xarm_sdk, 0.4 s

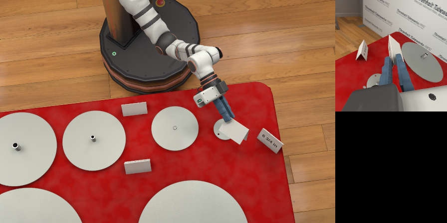R 664 -338 154, 89 -34 -31, -10 -79 60, 13. Camera 946 -968 1916, -24 27 -93, 79 62 -2
arm.set_servo_cartesian([664.2, -337.8, 153.7, 116.9, -47.5, 48.4])
arm.set_gripper_position(118)

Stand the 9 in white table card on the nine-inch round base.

arm.set_servo_cartesian([625.6, -383.7, 152.4, 117.3, -53.7, 31.4])
arm.set_gripper_position(91)
